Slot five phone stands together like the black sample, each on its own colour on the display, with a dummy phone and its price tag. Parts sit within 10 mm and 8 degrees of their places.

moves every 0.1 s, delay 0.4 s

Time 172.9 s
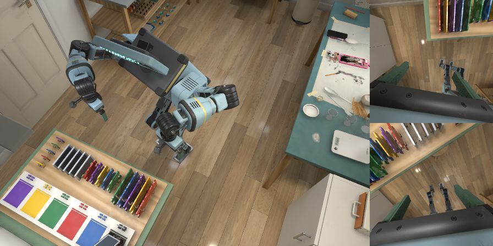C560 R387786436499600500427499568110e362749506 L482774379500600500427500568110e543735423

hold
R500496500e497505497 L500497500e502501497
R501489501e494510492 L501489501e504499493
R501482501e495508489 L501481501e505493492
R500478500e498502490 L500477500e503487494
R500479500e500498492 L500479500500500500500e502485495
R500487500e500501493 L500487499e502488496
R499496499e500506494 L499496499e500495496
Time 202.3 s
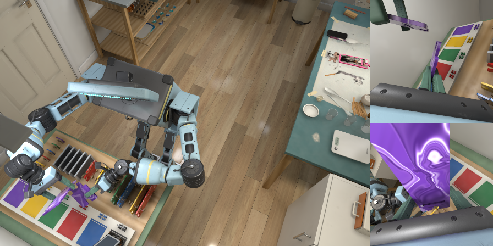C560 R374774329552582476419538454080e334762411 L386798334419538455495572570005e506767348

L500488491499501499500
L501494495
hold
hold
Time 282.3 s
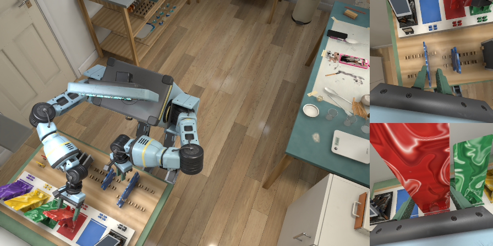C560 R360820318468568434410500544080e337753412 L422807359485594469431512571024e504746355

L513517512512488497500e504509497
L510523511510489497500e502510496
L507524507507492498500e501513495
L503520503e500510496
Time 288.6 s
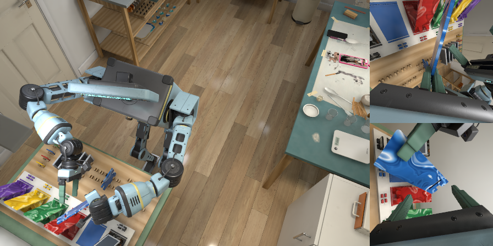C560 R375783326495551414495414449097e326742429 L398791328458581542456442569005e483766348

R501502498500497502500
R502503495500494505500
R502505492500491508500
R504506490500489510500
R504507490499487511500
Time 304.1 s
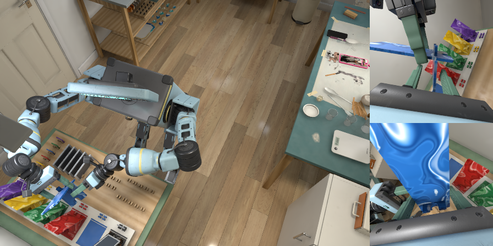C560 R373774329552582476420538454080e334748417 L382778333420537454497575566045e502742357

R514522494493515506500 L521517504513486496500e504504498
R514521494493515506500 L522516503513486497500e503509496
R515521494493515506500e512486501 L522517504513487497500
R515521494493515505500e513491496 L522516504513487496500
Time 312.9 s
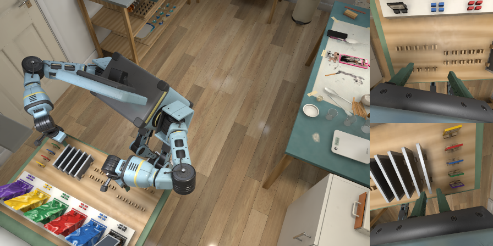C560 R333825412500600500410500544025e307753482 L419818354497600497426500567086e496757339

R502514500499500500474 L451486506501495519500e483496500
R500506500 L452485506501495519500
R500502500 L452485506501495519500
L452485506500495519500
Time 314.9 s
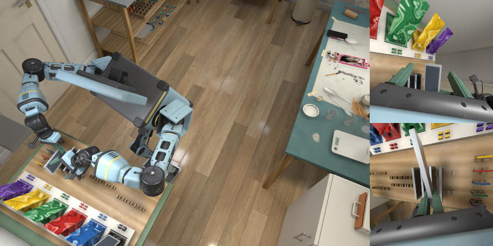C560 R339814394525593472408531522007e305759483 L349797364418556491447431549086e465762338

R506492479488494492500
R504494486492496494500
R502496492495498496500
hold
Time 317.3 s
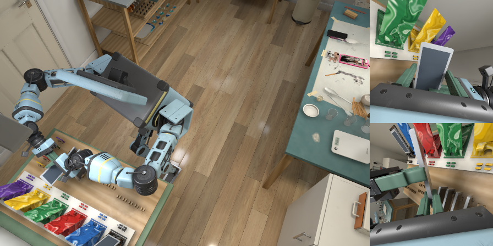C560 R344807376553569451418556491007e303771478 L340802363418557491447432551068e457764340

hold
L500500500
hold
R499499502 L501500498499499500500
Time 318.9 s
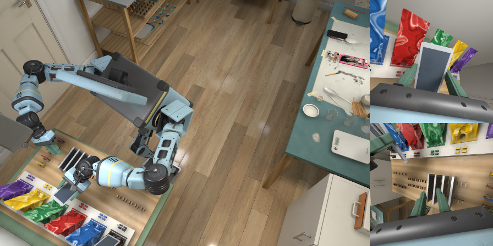C560 R340807389536585462410543511025e303762485 L361805336436565460426461555067e470757338

R503514519513507510500 L528507460488492491500e508501499
R503515519513507509500 L522510463490493493500e503505498
R503520516512506508500 L511512474494496496500e500505498
R502525513509505507500 L502512486
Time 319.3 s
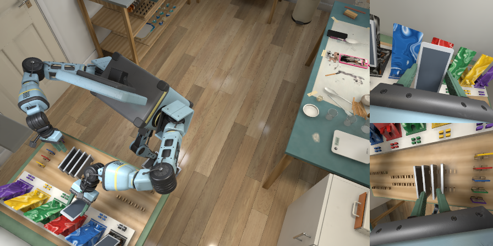C560 R341813397519595477407525528025e306755483 L375806318451564440416484551067e477755338

R501522508505503504500 L498507495
R501516504502501501500 L499502499
R500508501
R500502500
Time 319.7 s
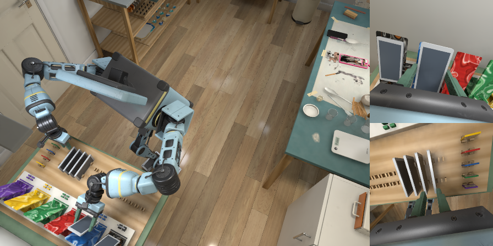C560 R342820405504600495409506541025e309751477 L385810302464559428410500544067e479756338

hold
hold
hold
R500510500 L498507494500500499500
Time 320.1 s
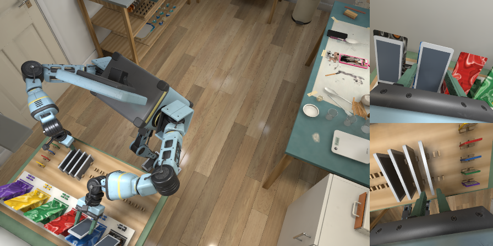C560 R343828407500600500410501543025e309752474 L384811301464558427410500544067e478757337

R500521500 L496513489500501499500
R499527500 L496516490
R499525500e499508494 L498513494
R500519501 L500509497
R500511501 L500505500
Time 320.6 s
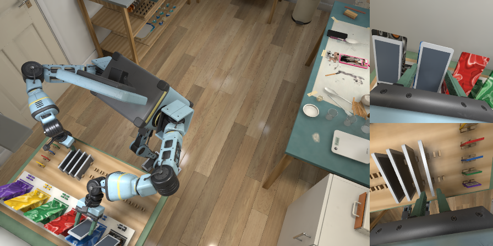C560 R343831408500600499410501543025e309753474 L384814299464559428410501545067e478758337

L500503501
R500501500
hold
R500500500500500500475 L500500500499500500519
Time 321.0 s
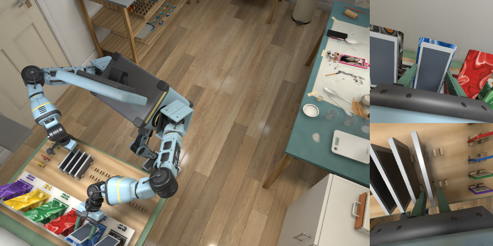C560 R343840408501600500410501543025e308757471 L383818297464559428411501545067e476761336

R500500500
hold
hold
hold
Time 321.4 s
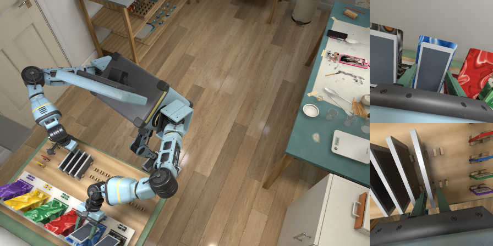C560 R343841408501600499410501543023e308758471 L383819297464559428411501545067e476762336

hold
R500492500 L502496505
R500479500 L506489514501500500500e508491502
R500464499 L504483524503501502500e509488503
R501453499 L496482535506503504500e506489503
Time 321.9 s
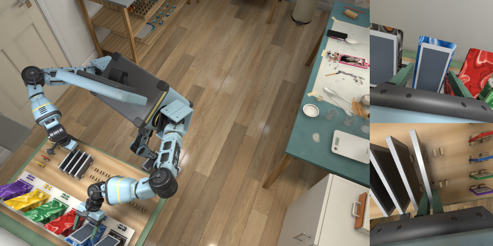C560 R343841408501600499410501543007e308758471 L383819297464558427411501545086e476762336

R501455493496498497500 L486484540509505507500e501491503
R501469484491494493500 L478487541512507509500e498495502
R500482478487493490500 L474490540513507509500e495498501
R500488475486493490500 L473490540513507509500e493498501
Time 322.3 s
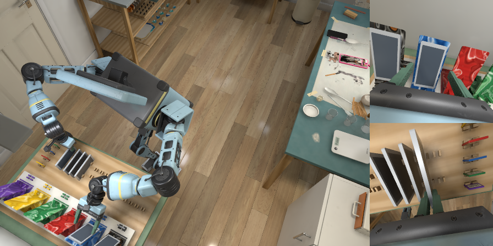C560 R342830407501600499410501543007e308754473 L384814305462560430411498546086e478759337

R501491475486492490500 L474490540513507510500e493501500
R502492476486492490500 L475489540512507510500e492502500
R502492476486493489500 L475489539512507510500e491502500
R501491477486493489500 L474489539513507510500e490503500
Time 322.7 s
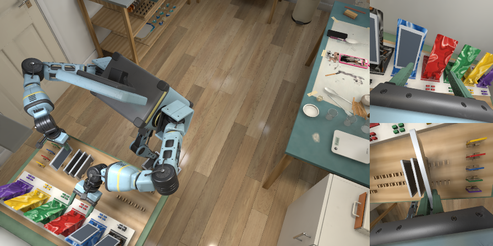C560 R343817400512598485408516535007e308752478 L375808323448565445418478552086e478756338

R501490477486493490500 L474488539513507510500e488505500
R501491477486493490500 L475488540512507509500e487505500
R501490478486493490500 L477488537511507509500e488505500
R501491480487493491500 L479490534511507508500e487508500
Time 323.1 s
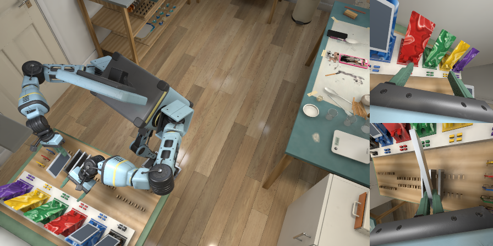C560 R344813389530590468409537518007e305759480 L363804341433565464428456554086e474757338

R501493484490495493500 L484492526509505506500e490506500
R501495490494497495500 L490495515505503504500
R501497495496498498500 L496497507502501503500
R501500498
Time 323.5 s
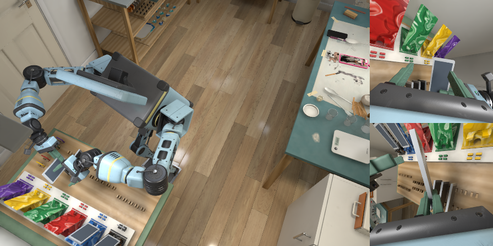C560 R344809380547576455414552499007e303767480 L353799358422560483441438551086e468758338

hold
L500500500
hold
hold
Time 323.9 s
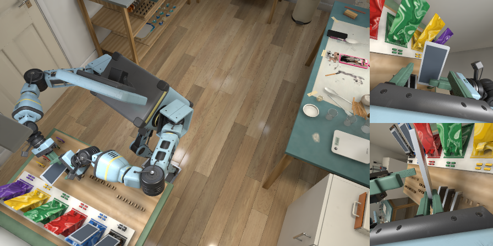C560 R344807376553569451418556490007e303771478 L349797364418556490447431549086e465761338

hold
L493504499499501499500
L486508499
L483510499
L484509499499500500500
L488507499
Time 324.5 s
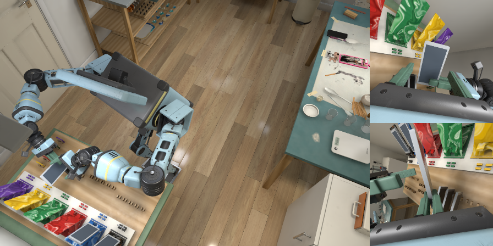C560 R344807376553569451418556490007e303772478 L349797364418556490447431549086e465761338

L493506499
L496503499
hold
hold
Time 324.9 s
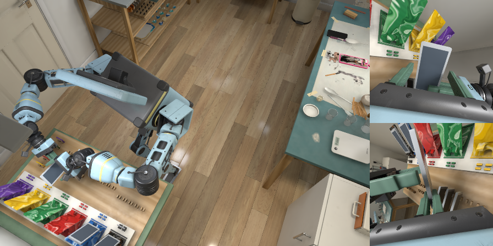C560 R344807376553569451418556490007e303772478 L342801363418557490447432550086e459763339

L501500501500500500460
L501500500500500500460
L500500500500500500460
hold
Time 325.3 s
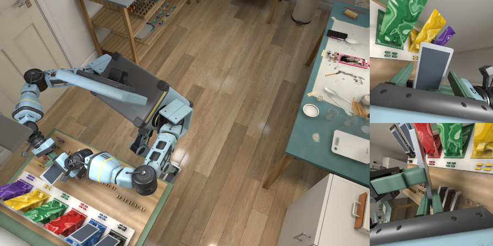C560 R344807376553569451418556490007e303772478 L340802363418557490447432550086e457764340

hold
L500500500500500500460
L500499500500500500490
L500499500500500500490
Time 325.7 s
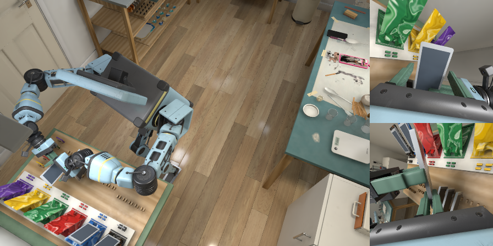C560 R344807376553569451418556490007e303772478 L340802363418557490447432550078e457764340

R500500500500500500523 L500500500500500500490
hold
hold
hold
R499499501 L501500499
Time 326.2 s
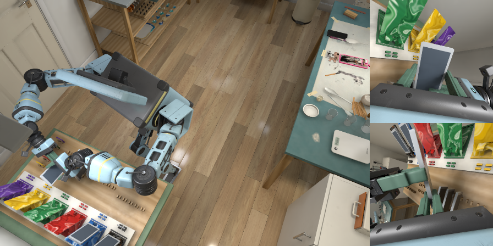C560 R344807376553569451418556490008e303772478 L340802363418557490446432550067e457764340

R494492506 L503500492497498498500e500493502
R488484512501500500495 L507501484494496495500e501488503
R489486518505503503500 L510502476490495492500e503486503
R494495521509505506500 L513503470488493491500e501486504
R501505519511506508500 L514504467487492490500e500488504
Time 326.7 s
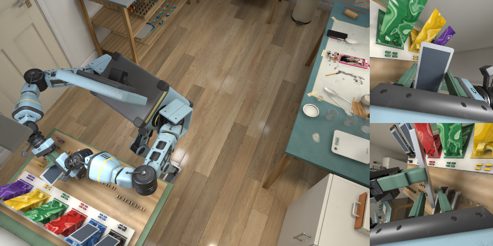C560 R344807376553569451418556490030e303772479 L341802363418557490446432550067e457764340

R506512516513507509500 L514503467487492490500e499489504
R509515515513507510500 L514504468487493490500e500489504
R509515515513507510500 L514503467487493490500e498491504
R509516516513507510500 L514503467487492490500e496491505
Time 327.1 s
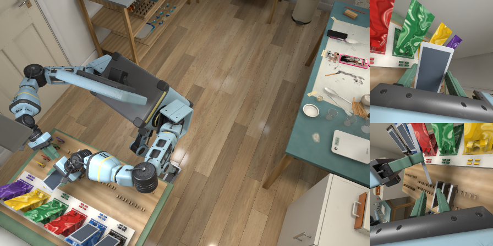C560 R340802383548575454415553497025e302767484 L345803353426563476436445554067e458758341

R508514516513507510500 L514502468487492491500e495492505
R508514516513507510500 L515502468487492490500e495495504
R508513516513507509500 L514502468488493490500e494496504
R509514516513507509500 L511506468489493491500e492498504
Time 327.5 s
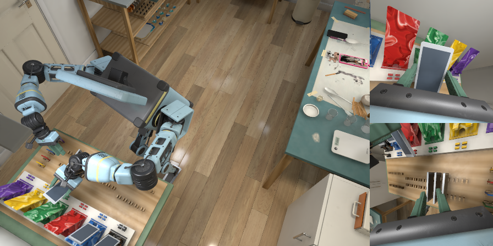C560 R343808390532588466409539516025e304760483 L351805338440566455423467555067e457754343

R509515515513507509500 L508510469490494493500
R507520514512506509500 L503512477493496496500
R506525512509505507500 L499512487
R504523507505503504500e505501486 L498507495
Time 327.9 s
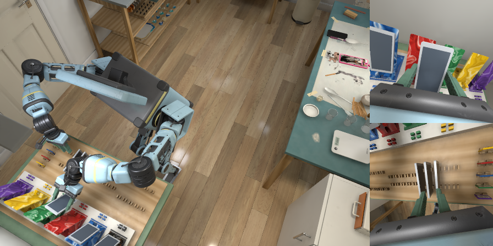C560 R347815397515597481407521532025e308753477 L357806324456563436414490550067e455752345

R501516503502501501500 L499502499
R500507501
R500502500
hold
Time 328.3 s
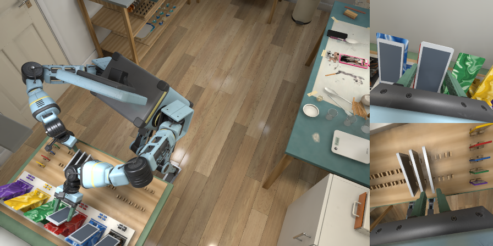C560 R350823403502600498410503543025e311750469 L359810313464559427410500544067e451754345

hold
hold
R500510500 L498508495500500499500
R500521500 L496516490
R500526500 L497518490500501499500
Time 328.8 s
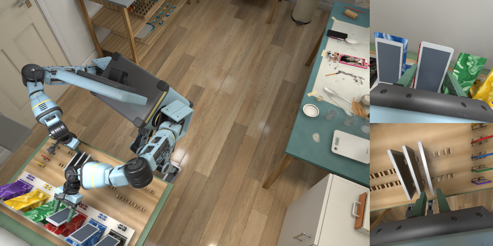C560 R350828404501600499410501543025e312751467 L358811313464559427411500545067e451755345

R500525499 L498514494
R500519500501500501500e501506493 L500509498e497503499
R500510500e502501495 L500506501e497500501
R500503500
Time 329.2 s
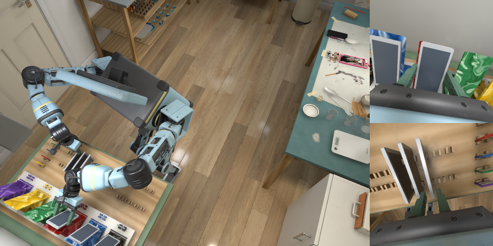C560 R351834404501600499410501543025e311753466 L357815310464559428411501545067e450757344

hold
R500500500 L500499500
R500500500500500500475 L501500500500500500519
hold
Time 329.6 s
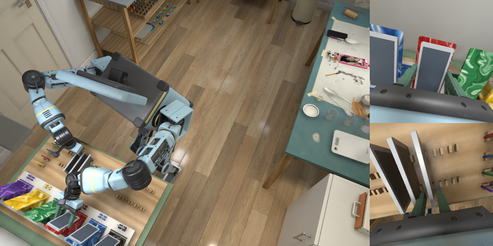C560 R351841404500600500410500543025e311756463 L357819310464559428411501546067e449759344

hold
hold
hold
hold
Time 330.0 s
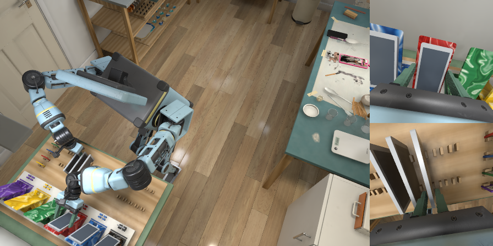C560 R351841404500600500410500543013e311757463 L357819310464559428411501546083e449760344

R500498500 L500499501
R500486500 L504493509
R500472500499500500500 L507486518501500501500
R500458500499500499500e503481512 L505482528505502503500
R500451497498499498500e503479515 L501482535508504506500
R498461489493496495500 L497485534510506508500
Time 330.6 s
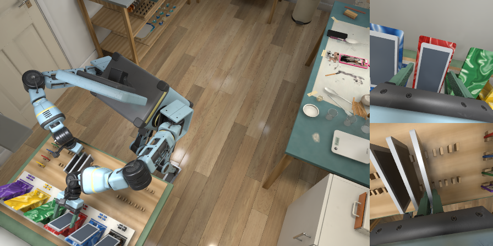C560 R351840404500600501410500543007e311756463 L357819310464559428411501546086e449759344

R496477483489494492500 L493489531512507509500
R494486479487493490500 L491489530513507510500e513499496
R495490479486492490500 L491489531513507510500e511499497
R496491479485492490500 L492489532513507510500e509501497
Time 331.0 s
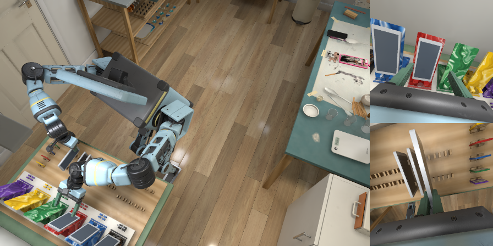C560 R350822402503600497409504542007e312749468 L359811323457562435413492549086e454754344

R496492479486493490500 L492489531512507510500
R495492479486493490500 L492488531512507510500
R495492479486492490500 L492489530513507509500
R495490479486492489500 L492488531513507509500
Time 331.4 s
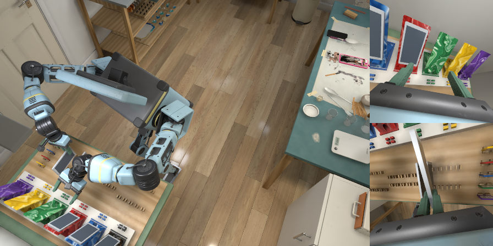C560 R348815394518596479407524529007e308754475 L355807337442566453422469554086e460754342

R496490480486493489500 L492488531512507510500e505505497
R496491482487493491500 L493489528511506509500
R496492484488494492500 L495491524509505507500
R497494489492496494500 L497494516507504505500
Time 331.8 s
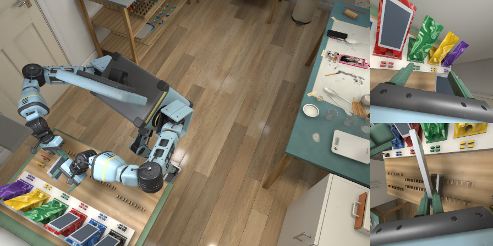C560 R346812384536585463410543511007e305762478 L352802351428564472433448554086e463756340

R498497494496498497500 L498497509504502503500
R500498497498499499500 L499498504
hold
hold
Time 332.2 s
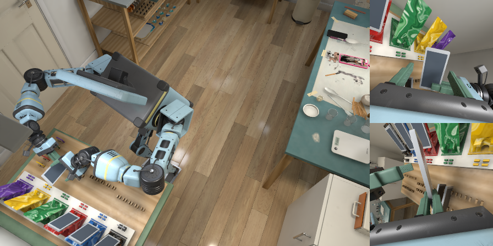C560 R344808377551572452417555493007e303771479 L350797362419558488445433550086e465759339

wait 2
L493504499500501500500
L486508498499502500500
L483511498
L484510499
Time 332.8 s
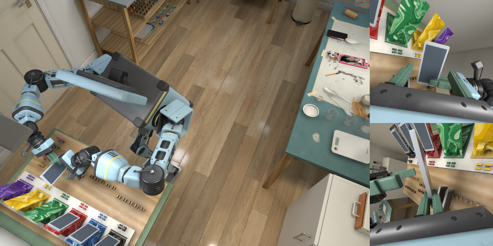C560 R344807376553569451418556491007e303773478 L349797364418557490446431549086e465760338

L488508499
L493505499
L497503500
L499500500
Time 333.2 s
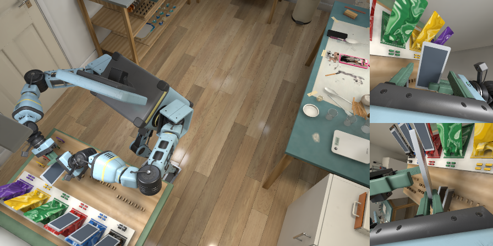C560 R344807376553570451418556491007e303773478 L344800363418557491447432550086e461762339

hold
L500500500500500501460
L500500500500500500460
L500500500500500500460
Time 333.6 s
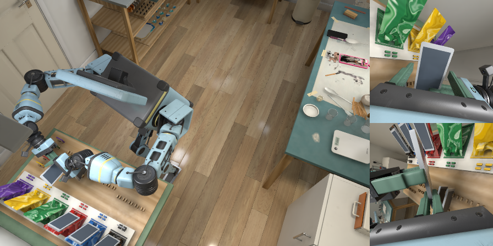C560 R344807376553570451418556491007e303773478 L340802363418557491447432550086e457764340

L500500500500500500460
R501500500500500500523 L500500500500500500490
R501500500 L500499500500500500490
L500500500500500500490
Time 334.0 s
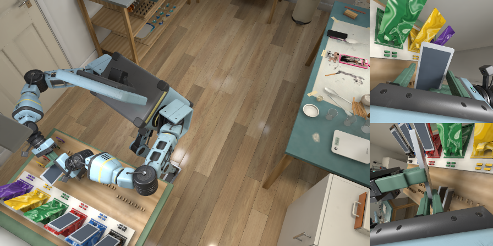C560 R344807376553570451418556491007e303773478 L340802363418556491448431550069e457764339

hold
R498499501e500496502 L500500499
R492491507 L499500494497498498500e498491503
R486482515 L498501488493496495500e492488506
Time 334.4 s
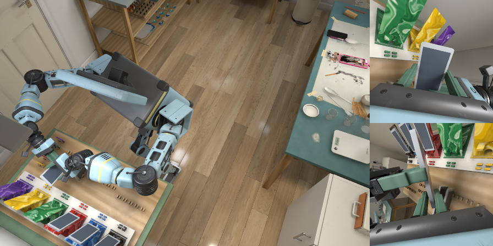C560 R344807376553570451418556491024e303773478 L340802363418556491447431550067e457764339

R481478527 L496503484490494492500e488487508
R479480537500500499500 L495504480488493491500e483486511
R481484542 L495503477487493490500
R485489540 L496503477488492490500
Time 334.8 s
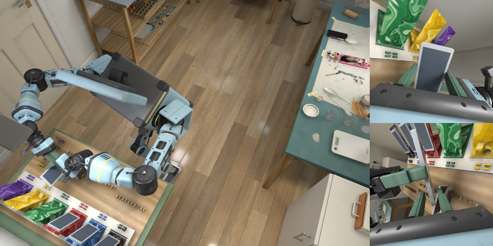C560 R343806377553570451418556491030e302771480 L340802362419557489446433551067e457762340

R490493527 L496503477487492490500
R495497515 L496503477487492490500
R498499506 L496503476487492490500
L496502476487492490500
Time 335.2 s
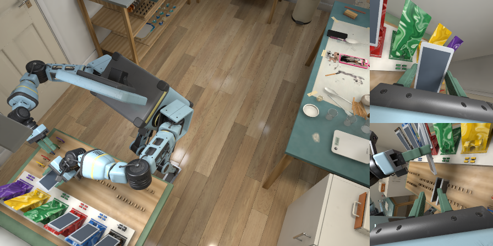C560 R334797392553569451418556491030e301771495 L338804353429564471433450555067e450757344

L496501477487493490500e478496517
L496502478487493490500e477498518
L496506477488493491500e477505516
L495511476490494492500e479511513
